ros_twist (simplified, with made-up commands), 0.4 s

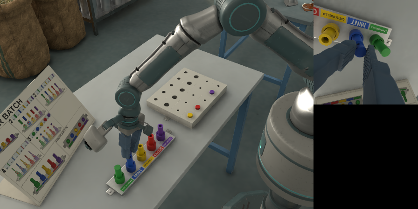R 590 325 112, 6 19 -98, 25 95 20, 19. Base. Camera 220 849 929, 31 -66 -68, -92 -39 -4

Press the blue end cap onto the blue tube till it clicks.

twist: {linear: {x: 0.002, y: -0.003, z: -0.035}, angular: {x: 0.04, y: -0.01, z: 0.00}}
gripper: {position: 0.010}
cmd_vel: {linear: {x: 0.000, y: 0.000}, angular: {z: 0.000}}
